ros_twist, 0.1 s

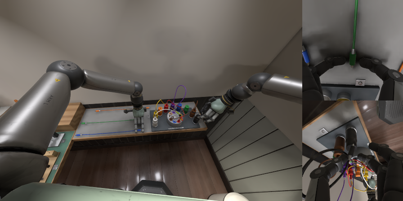R 554 -288 982, 10 42 -90, -97 24 0, 20, tips 0 -19 145, 23 41 147, 0 18 147, -23 41 147. L 558 126 850, 0 0 -100, 99 15 0, 25, tips 0 22 129, 23 -103 129, 0 -21 131, -23 -102 130. Base. Camera 136 5 1511, 69 6 -72, 8 -100 0

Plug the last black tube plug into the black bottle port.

right_twist: {linear: {x: 0.000, y: 0.000, z: 0.000}, angular: {x: -0.03, y: 0.04, z: 0.00}}
right_gripper: {position: 0.020}
right_thumb: {thumb_x: 0.000, thumb_y: 0.000, thumb_z: 0.000}
right_index: {index_x: 0.000, index_y: 0.000, index_z: 0.000}
right_middle: {middle_x: 0.000, middle_y: 0.000, middle_z: 0.000}
right_ring: {ring_x: 0.000, ring_y: 0.000, ring_z: 0.000}
left_twist: {linear: {x: 0.000, y: 0.000, z: 0.000}, angular: {x: 0.00, y: 0.00, z: 0.00}}
left_gripper: {position: 0.025}
left_thumb: {thumb_x: 0.000, thumb_y: 0.000, thumb_z: 0.000}
left_index: {index_x: 0.000, index_y: 0.000, index_z: 0.000}
left_middle: {middle_x: 0.000, middle_y: 0.000, middle_z: 0.000}
left_ring: {ring_x: 0.000, ring_y: 0.000, ring_z: 0.000}
cmd_vel: {linear: {x: 0.000, y: 0.000}, angular: {z: 0.00}}
